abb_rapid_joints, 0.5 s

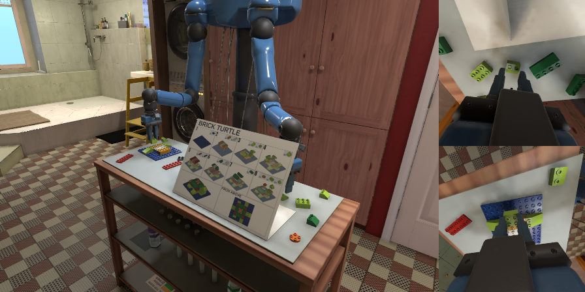R joints -5 6 100 0 -106 100, 470 -180 76, 1 0 -100, -100 9 -1, 25. L joints 45 30 62 0 -92 -63, 455 589 57, 0 0 -100, -31 -95 1, 30. Torso joints 760. Base. Camera 1271 968 554, -71 -60 -36, -65 76 0
T_ROB_R: MoveAbsJ [-5.2,5.9,100.2,0.0,-105.6,100.2], vmax, fine, tool0;
T_ROB_R: g_MoveTo 24.7;
T_ROB_L: MoveAbsJ [44.9,29.6,62.3,0.1,-92.2,-63.1], vmax, fine, tool0;
T_ROB_L: g_MoveTo 30.4;
Set_torso [759.6];
Set_base [0.0,0.0,0.0];

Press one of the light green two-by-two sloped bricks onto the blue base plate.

T_ROB_R: MoveAbsJ [-5.3,5.7,99.3,0.0,-104.5,100.3], vmax, fine, tool0;
T_ROB_R: g_MoveTo 13.4;
T_ROB_L: MoveAbsJ [44.8,29.5,62.4,0.1,-92.1,-63.0], vmax, fine, tool0;
Set_base [0.0,0.1,0.0];
